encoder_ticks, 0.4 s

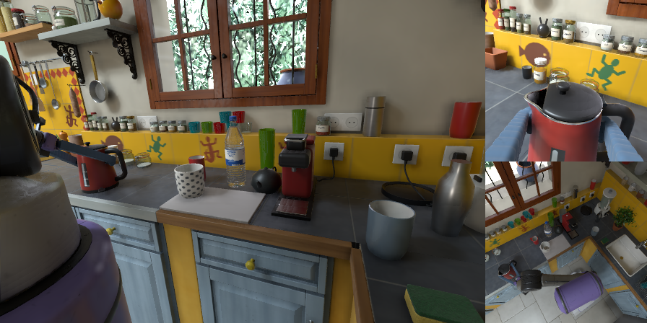R joints -64 46 121 47 -51 -10, 617 653 134, 80 33 -50, 37 -93 -1, 131. Torso joints 264. Camera -69 -372 404, 89 35 -29, 36 -93 -5
1324,2576,3428,2588,1467,1934,131,264

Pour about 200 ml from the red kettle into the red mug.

1324,2565,3429,2595,1473,1926,121,264
